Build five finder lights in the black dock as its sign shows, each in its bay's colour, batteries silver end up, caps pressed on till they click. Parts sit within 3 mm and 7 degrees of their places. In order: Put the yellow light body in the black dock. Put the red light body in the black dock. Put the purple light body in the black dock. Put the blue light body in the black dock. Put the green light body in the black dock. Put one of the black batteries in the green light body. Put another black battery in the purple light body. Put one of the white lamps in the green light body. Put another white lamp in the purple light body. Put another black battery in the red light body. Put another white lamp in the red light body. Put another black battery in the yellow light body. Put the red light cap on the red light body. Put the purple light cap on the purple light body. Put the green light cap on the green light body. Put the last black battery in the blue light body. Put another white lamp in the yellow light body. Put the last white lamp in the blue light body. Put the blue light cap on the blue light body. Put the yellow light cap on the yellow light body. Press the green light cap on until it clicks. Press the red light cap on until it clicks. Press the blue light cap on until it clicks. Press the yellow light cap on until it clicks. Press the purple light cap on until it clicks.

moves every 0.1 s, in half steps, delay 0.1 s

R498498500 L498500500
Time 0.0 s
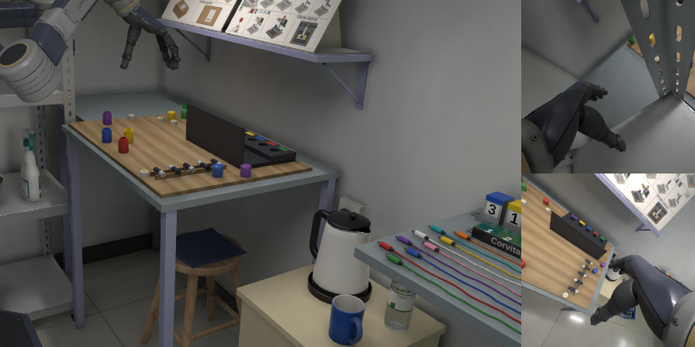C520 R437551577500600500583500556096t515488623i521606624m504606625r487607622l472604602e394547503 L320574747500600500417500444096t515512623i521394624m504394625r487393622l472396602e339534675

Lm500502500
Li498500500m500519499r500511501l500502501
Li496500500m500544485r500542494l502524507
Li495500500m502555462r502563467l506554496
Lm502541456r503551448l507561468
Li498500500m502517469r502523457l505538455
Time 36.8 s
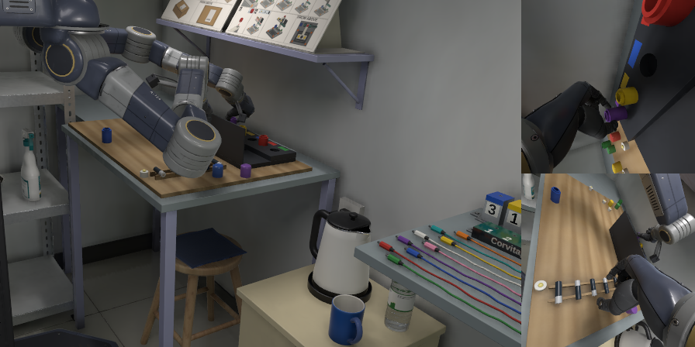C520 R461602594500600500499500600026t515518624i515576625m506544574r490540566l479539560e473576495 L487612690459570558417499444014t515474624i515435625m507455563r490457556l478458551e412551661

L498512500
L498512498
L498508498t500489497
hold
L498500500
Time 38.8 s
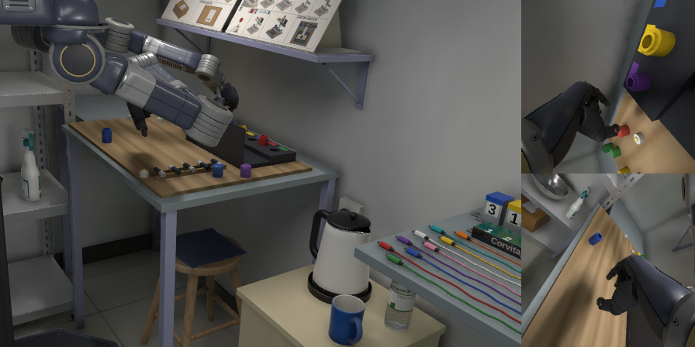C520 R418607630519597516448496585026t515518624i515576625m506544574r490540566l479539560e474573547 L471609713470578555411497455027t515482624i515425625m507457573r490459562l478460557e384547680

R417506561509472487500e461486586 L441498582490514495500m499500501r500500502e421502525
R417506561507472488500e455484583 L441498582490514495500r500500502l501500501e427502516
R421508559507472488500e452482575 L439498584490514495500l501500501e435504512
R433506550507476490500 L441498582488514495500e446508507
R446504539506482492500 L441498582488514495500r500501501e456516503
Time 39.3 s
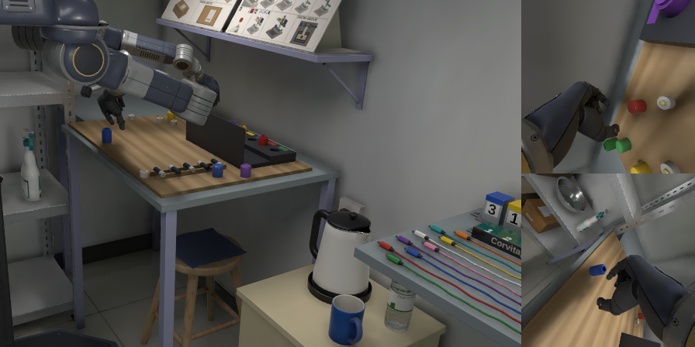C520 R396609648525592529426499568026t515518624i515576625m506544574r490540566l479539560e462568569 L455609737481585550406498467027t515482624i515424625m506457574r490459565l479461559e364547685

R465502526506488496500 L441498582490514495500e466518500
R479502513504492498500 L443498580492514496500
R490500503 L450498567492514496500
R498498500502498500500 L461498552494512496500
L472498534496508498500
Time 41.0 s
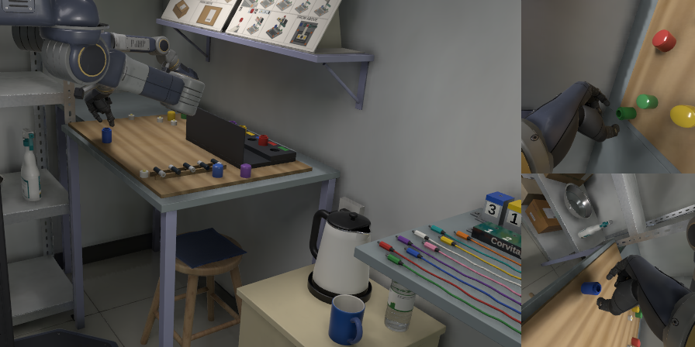C520 R389610654526591533421500561026t515518624i515576625m506544574r490540566l479539560e458567573 L438609762492591542402500482027t515482624i515424625m506457574r490460566l479461559e361554684

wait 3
R502518498
R504534498
R504534498
R500526498
R500518498
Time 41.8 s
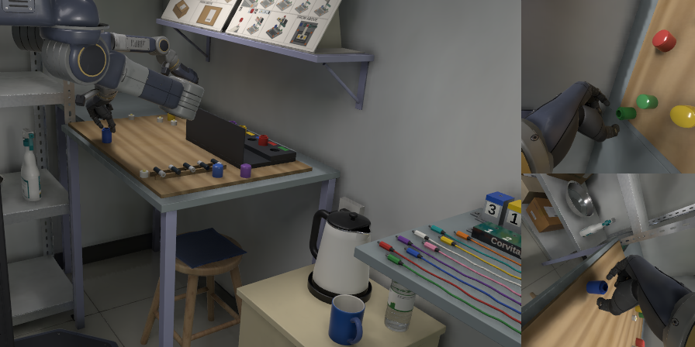C520 R389616654526591533421500561026t515518624i515576625m506544574r490540566l479539560e457571572 L438609762492591542402500482027t515482624i515424625m506457574r490460566l479461559e361554684

R500510498
hold
R498500496
R498498496
hold
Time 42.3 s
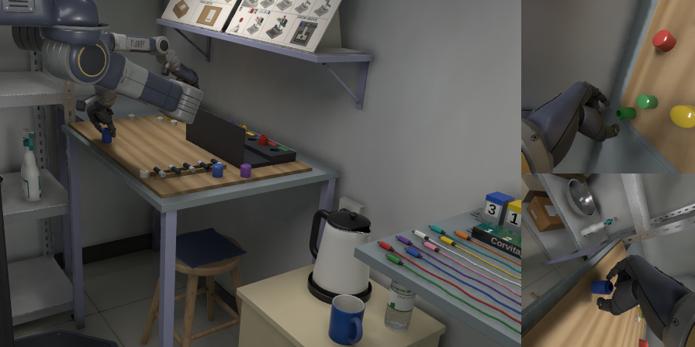C520 R389618654526591533421500561026t515518624i515576625m506544574r490540566l479539560e457572572 L438609762492591542402500482027t515482624i515424625m506457574r490460566l479461559e361554684

Rt500504500i500495500
Rt500505500
R500498498502498500500t500505500i500494500
Rt500504500i500494500
Rt500504500i500494500
Rt500504500i500494500
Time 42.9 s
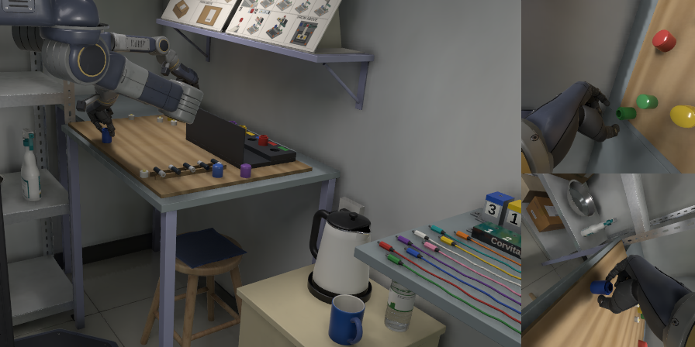C520 R389618654525590534420500560017t515524624i515568626m506544574r490540566l479539560e457572571 L438609762492591542402500482027t515482624i515424625m506457574r490460566l479461559e361554684

Rt500501500i500496500
Rt500504499i501495499r500500499
R500496496t500508498i501491497m500500498r500500497l500500498
R504482498500502500500t501512497i502488496m500500497l501500497
R510464499500506500500i501489497m500500497r500500497e506478506
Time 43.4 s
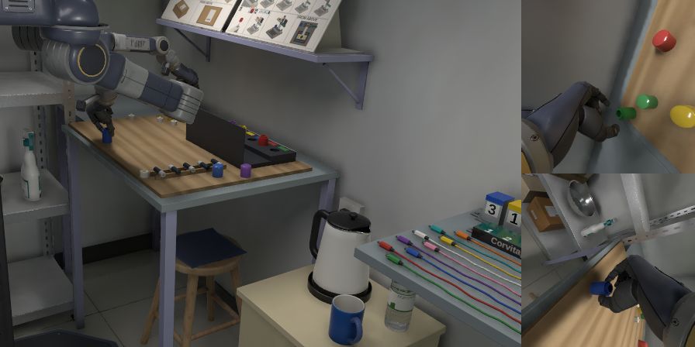C520 R390617654526590534420500561014t515525624i515565625m506544572r490540564l479539558e457571572 L438609762492591542402500482027t515482624i515424625m506457574r490460566l479461559e361554684

R530452500500512500500t501513497m500500497r500500497l501500497e514472501
R554446503500520500500m500500497r500500497e523474491
R579448507500526500500i502489497m500500497r500500497l500500498e529476484 L500498494
R591452509500530500500m500500497r500500497l500500498e531478480
R597454510500532500500e529480478
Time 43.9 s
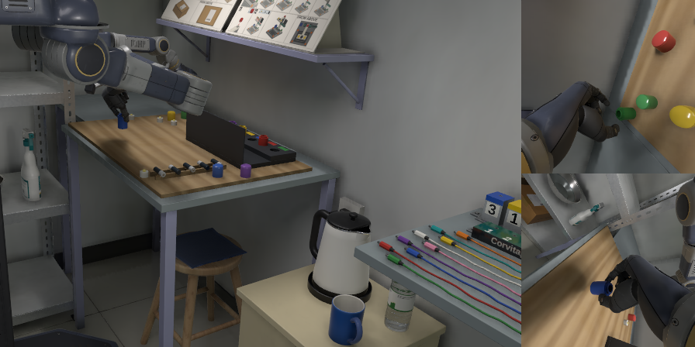C520 R407603656532591528434500575014t515526624i515565625m507544568r491540560l479539554e464564568 L438609762492591542402500482027t515482624i515424625m506457574r490460566l479461559e361554684

R597456510500532500500m500500497r500501497l500501498e525478480
R597456510500532500500e523476483
R597458510500532500500m500500497e519474487
R599458510500532498500m500501498r499501499l500501499
R599456510500532498500
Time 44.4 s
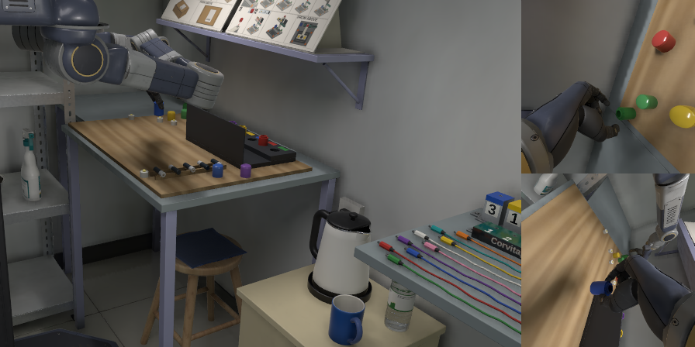C520 R434592659538591517460500592014t515526624i515565625m507544563r490541557l479540552e470558564 L438609762492591542402500482027t515482624i515424625m506457574r490460566l479461559e361554684

R599458510500532500500
R599462510500532500500r500502499l500501499
R601474510500532500500e508476496
R603490512502532498500e504482500
R599516510502532498500e498500504
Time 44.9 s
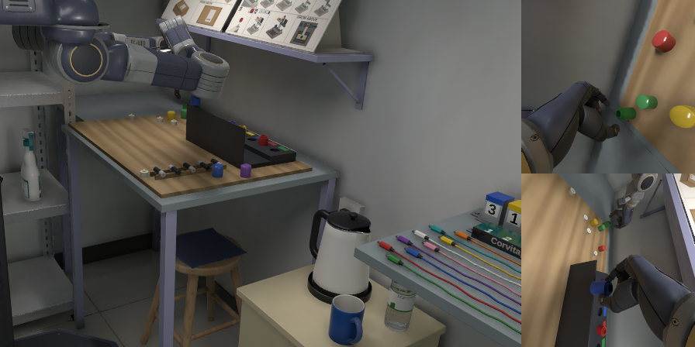C520 R463584662542591504490500600014t515526624i515565625m507545563r490543556l478542551e473552562 L438609762492591542402500482027t515482624i515424625m506457574r490460566l479461559e361554684

R595538510500532500500e494510504
R591552511500530500500e490514509
R589558511502528498500e487516515
R587560509502528498500
R585558507500528500500
